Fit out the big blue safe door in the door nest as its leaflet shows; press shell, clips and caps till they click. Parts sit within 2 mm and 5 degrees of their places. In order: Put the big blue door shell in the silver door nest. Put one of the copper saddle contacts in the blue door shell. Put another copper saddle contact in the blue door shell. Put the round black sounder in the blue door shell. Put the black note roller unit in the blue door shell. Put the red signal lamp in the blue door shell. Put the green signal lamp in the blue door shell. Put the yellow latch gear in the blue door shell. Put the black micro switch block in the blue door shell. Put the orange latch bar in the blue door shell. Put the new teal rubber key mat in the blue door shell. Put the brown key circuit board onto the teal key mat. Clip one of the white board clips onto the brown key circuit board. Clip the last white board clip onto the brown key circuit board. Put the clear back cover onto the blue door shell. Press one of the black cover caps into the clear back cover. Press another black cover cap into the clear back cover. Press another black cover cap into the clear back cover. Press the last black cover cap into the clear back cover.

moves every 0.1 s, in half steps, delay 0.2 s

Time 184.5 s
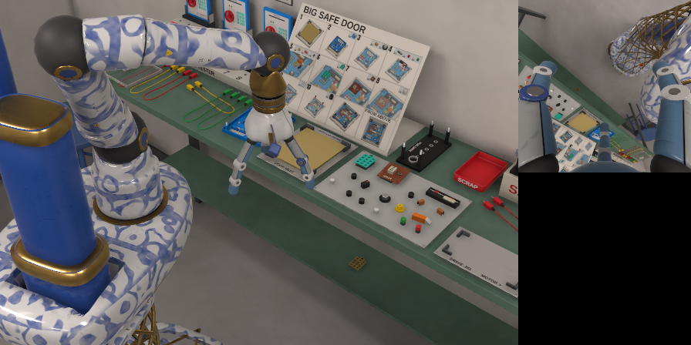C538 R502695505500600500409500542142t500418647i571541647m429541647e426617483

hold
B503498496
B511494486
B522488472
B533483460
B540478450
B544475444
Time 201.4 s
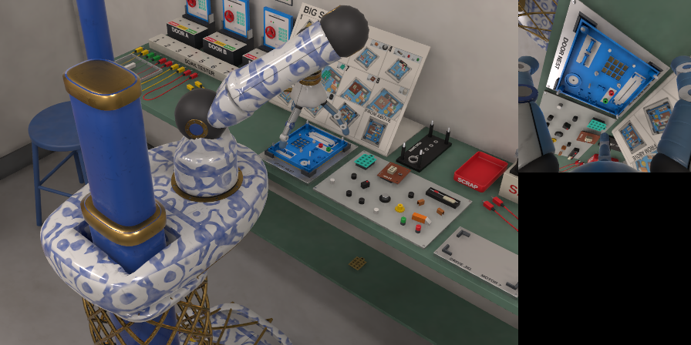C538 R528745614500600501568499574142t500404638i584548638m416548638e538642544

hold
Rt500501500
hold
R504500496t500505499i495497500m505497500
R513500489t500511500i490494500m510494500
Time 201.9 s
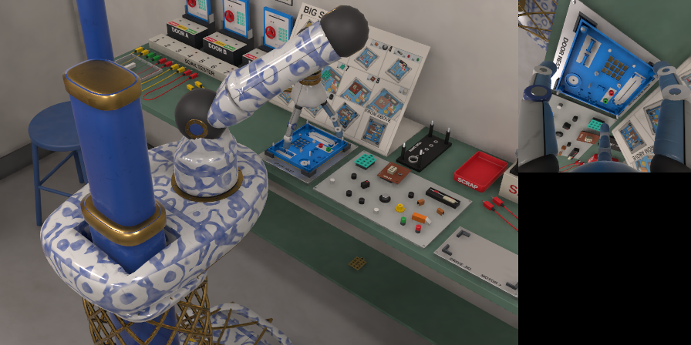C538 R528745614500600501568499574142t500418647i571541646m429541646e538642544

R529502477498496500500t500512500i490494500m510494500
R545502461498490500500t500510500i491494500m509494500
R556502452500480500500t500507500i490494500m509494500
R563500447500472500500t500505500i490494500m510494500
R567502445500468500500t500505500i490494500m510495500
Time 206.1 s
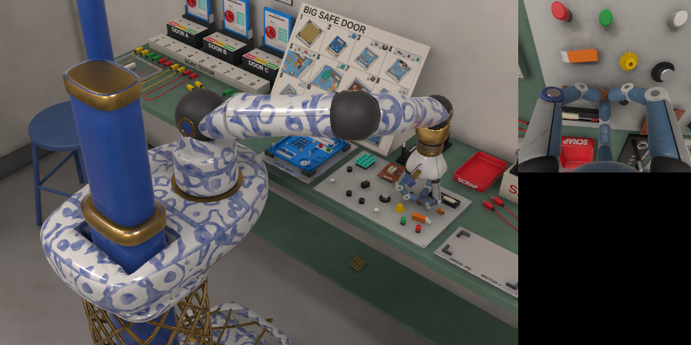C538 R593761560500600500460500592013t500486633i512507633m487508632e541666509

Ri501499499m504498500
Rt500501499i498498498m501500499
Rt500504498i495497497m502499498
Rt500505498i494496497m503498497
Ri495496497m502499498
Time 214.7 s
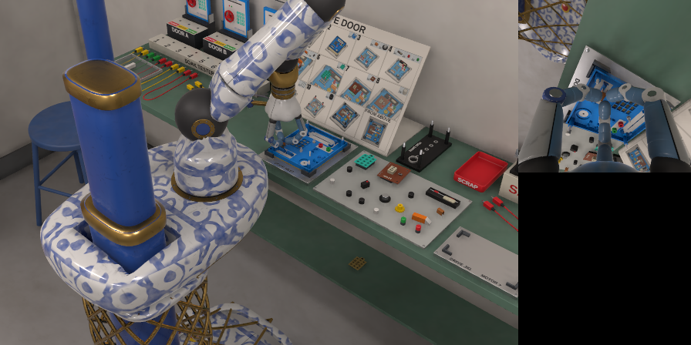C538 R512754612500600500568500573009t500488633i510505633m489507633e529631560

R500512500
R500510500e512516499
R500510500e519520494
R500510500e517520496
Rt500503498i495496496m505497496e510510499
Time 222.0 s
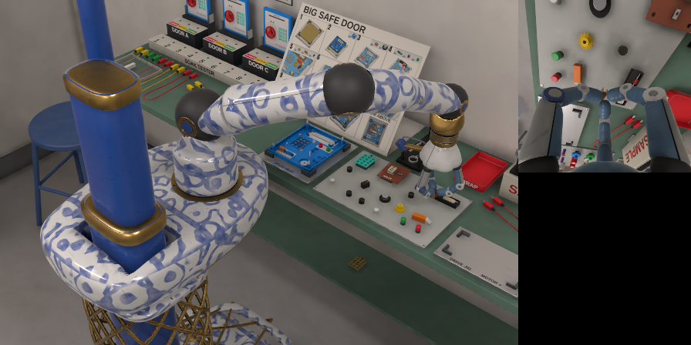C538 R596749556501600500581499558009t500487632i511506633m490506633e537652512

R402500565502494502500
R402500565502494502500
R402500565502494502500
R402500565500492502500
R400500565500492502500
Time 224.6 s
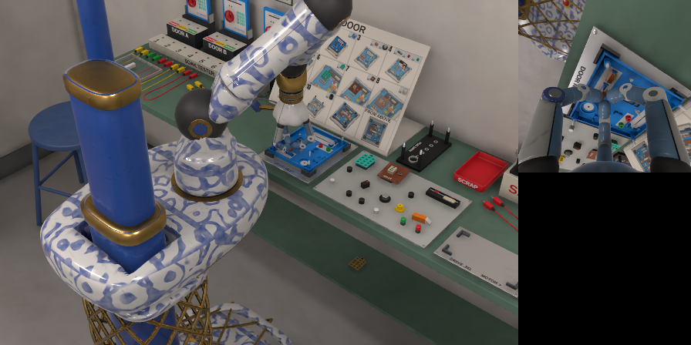C538 R517755608500600500569500572009t500487632i511506633m490506633e531633554

R500510500
R500510500
hold
hold
R500500500
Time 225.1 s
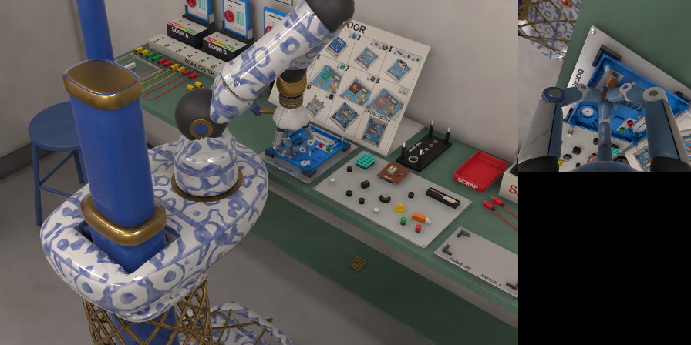C538 R517758608500600500569500572009t500488632i511506633m490506633e533635556

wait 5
R500498500t500501500i497498498m503499499
Rt500501500i499500500m501500500
Rt500499500i501501500m499501500
R500498500t500498500i502501500m498501500
R500492500t500497500i503501500m497501500
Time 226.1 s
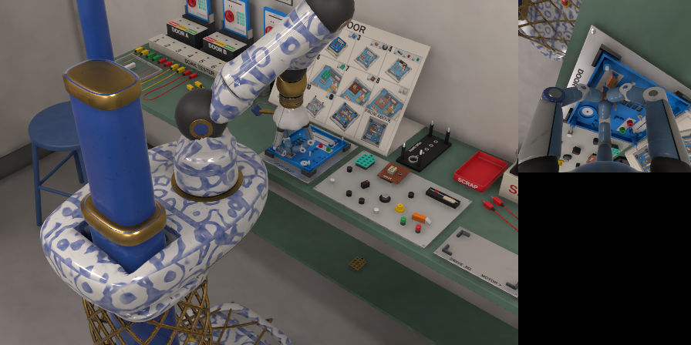C538 R517757608500600500569500572009t500487633i511506633m490506633e533635556

R500486498t500493500i506503500m493503500
R511474489t500492500i507504500m493504500
R527466479t500494500
R553470460
R575484442i501501500
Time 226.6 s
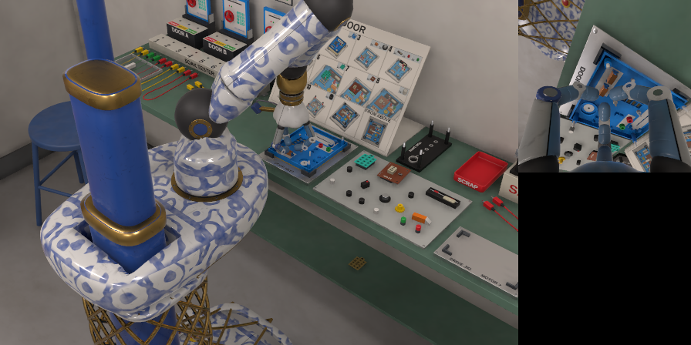C538 R518754607500600500569500572021t500481632i516509633m484509633e531633553

R588494432498498500500
R593498428
R593500428
R593500428500500498500
R593500428
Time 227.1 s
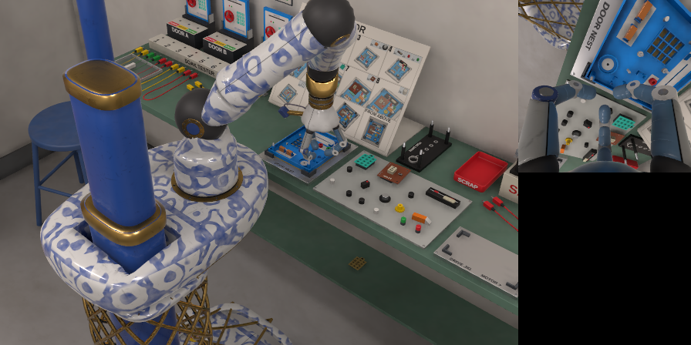C538 R536750593500600500568500573028t500478632i519511633m481511633e530632534

R593500428
R593502428
R589506430
R573518442498500498500
R555530458
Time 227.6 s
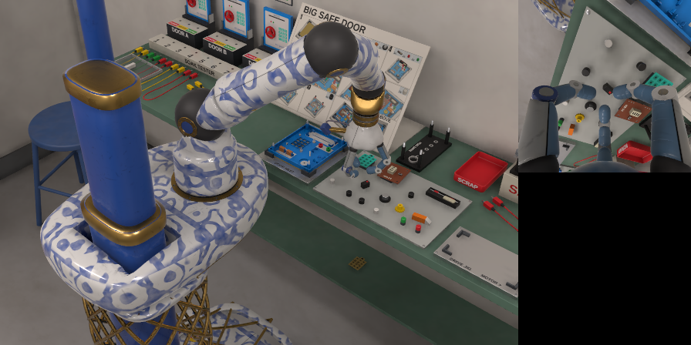C538 R560750574500600501568500573028t500478632i519511633m481511633e530639517

R531532479
R511528493
R500516500
hold
hold
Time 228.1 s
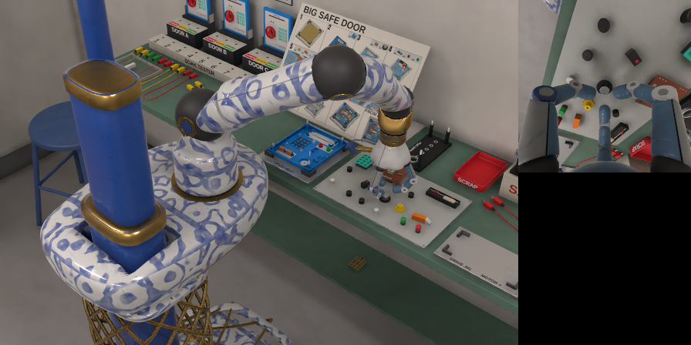C538 R572757565500600500568500573028t500478632i519511633m481511633e533646512

hold
R500508500t500505500i495498500m505497499
R498516500
R498516500t500505500i495497500
R500510500t500504500i495497500m504497500
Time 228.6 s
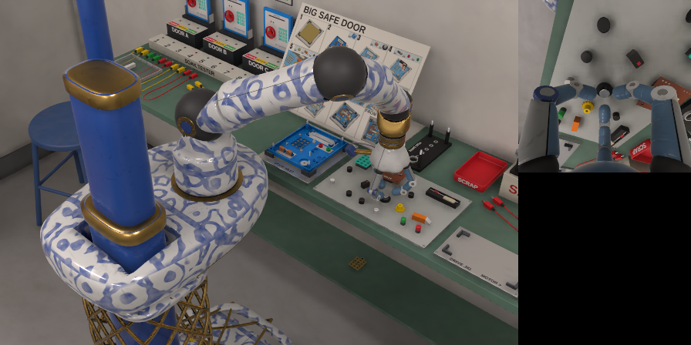C538 R572759565501600500568500573023t500480633i517510633m483510633e534647513

Rt500503500i496497500m504498500
R500502502t500504500i495497500m504498500
Rt500504500i495497500m504498500
Rt500502500i500500499m500501500
Rt500501498i496498496m504498497
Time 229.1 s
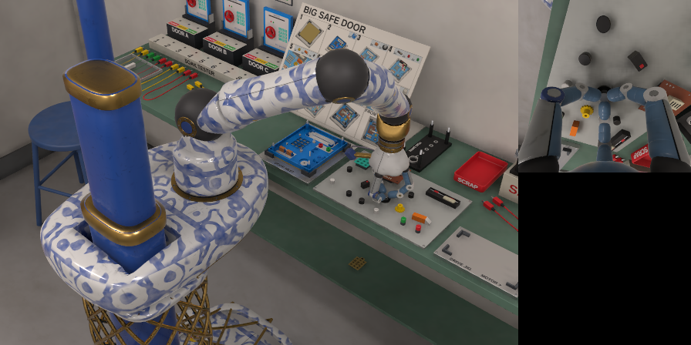C538 R572760565501600500568500573011t500486633i511506633m488507633e535648513

R500500500t500502497i495497495m505497496
R500494500i495497497
R500482500t500503498m506497496
R500462500t500504498i494497497
R496444504i493497496m507496496
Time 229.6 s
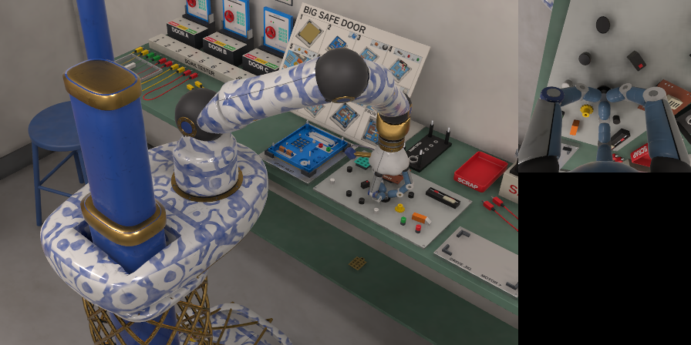C538 R572760565501600500568500573010t500486632i511506632m488506632e534648513

R472440519t500505497i493497495m508496495
R447448538i492496494m508495494
R428468552t500506496i491496494m509495493e478454532
R419486559
R414496563
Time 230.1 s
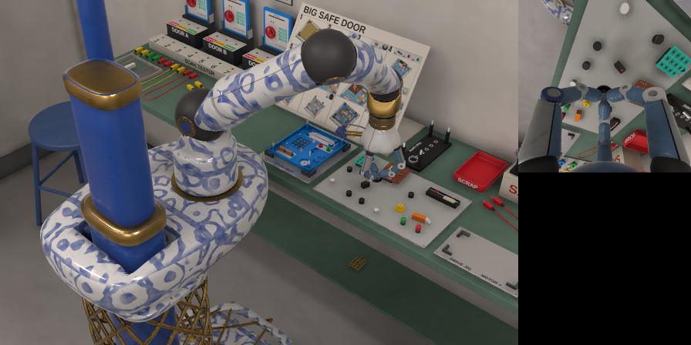C538 R565747570501600500568499573010t500486632i511506633m488506633e529639514

R412500560
R414500561
R414500561
R414504561
R417510559
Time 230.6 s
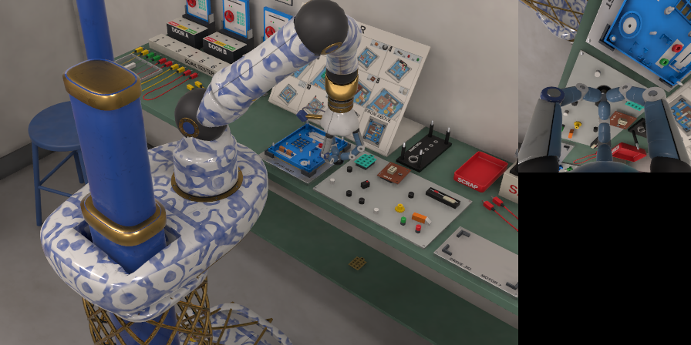C538 R543746586501600499568500573010t500486632i511506633m488506633e526630526

R432524549502498502500
R450536534
R474536519
R491528505
R498516500
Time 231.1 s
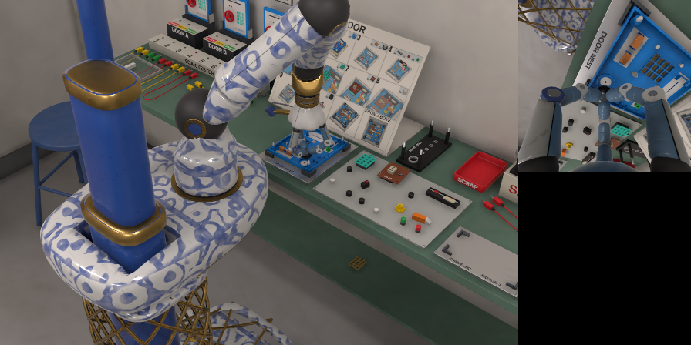C538 R526752598501600500568500573010t500486632i511506633m488506633e529629542

hold
R500500500
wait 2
R502502500
R502504502
R500508502
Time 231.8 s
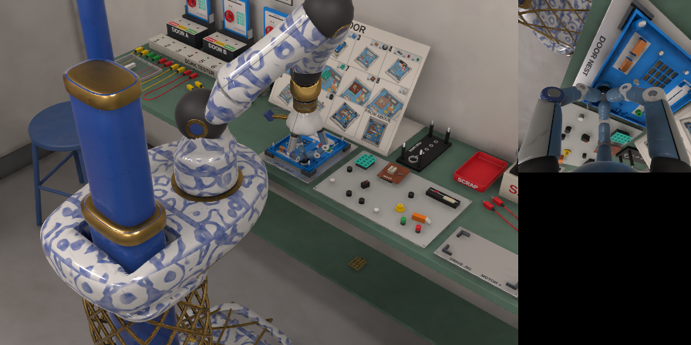C538 R525755598500600500568500573010t500486632i511506633m488506633e531632544

R500510500
R500510500
R500510500
hold
R500500500
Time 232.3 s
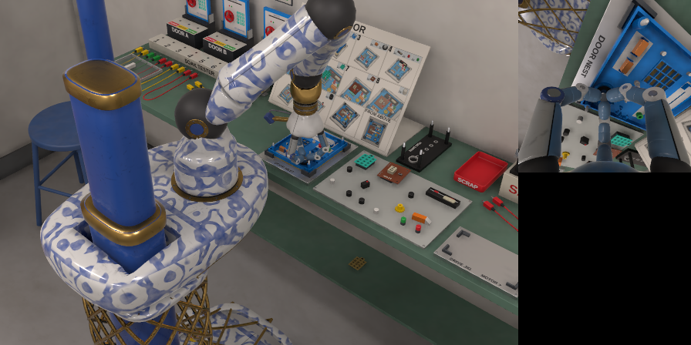C538 R525757598500600500568500573010t500486632i511506633m488506633e532633545

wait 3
Rm510495492
hold
Ri492496495m510495493
Rt500503499i496498498m505497497
R500498500500500502500t500499500i499500500m500500501
Ri501501500m499501500
R500498500t500498500i502501500m498501500
R500494500t500497500i503501500m497502500
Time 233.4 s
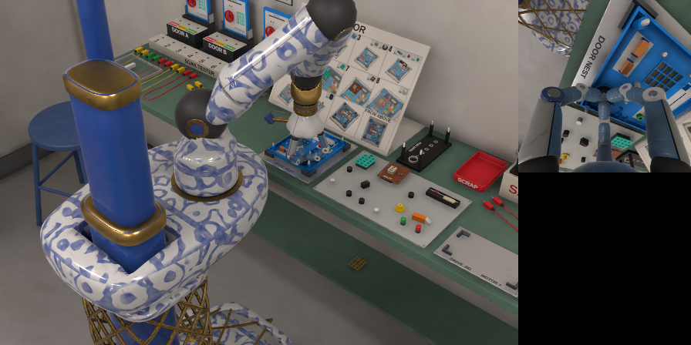C538 R525757598500600500568500574010t500486632i510506633m488506633e532634545

R500490500t500493500i508504500m494504500
R511480495500502500500t500488500i512507500m490506500
R523468489500506500500t500489500i511507500m490506500
R549468477500510500500
R579480465500514500500
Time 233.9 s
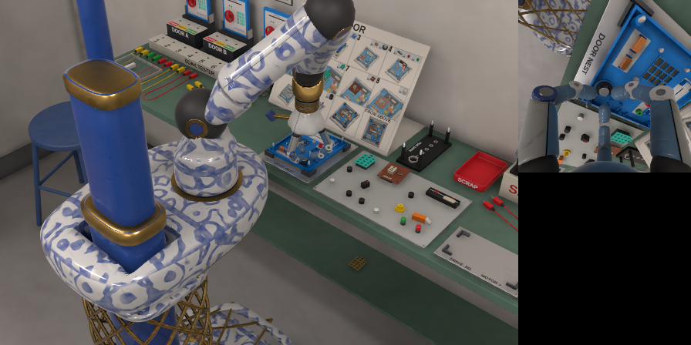C538 R527754598500600500569500573029t500476633i519511633m481511633e531632544

R598492455500516500500
R606498452500516500500
R608500452500516498500
R610502450498516498500
R608500450498516498500
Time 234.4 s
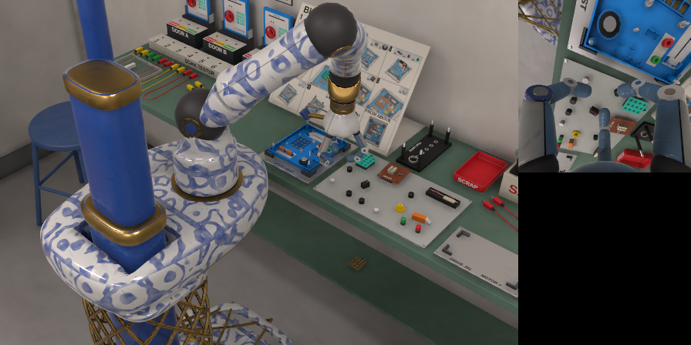C538 R549750588499600500577501563041t500471632i524514633m476514633e531634530

R608500450498516498500
R608500450500516498500
R608500450500516498500
R610500452498516498500
R610500452498516498500
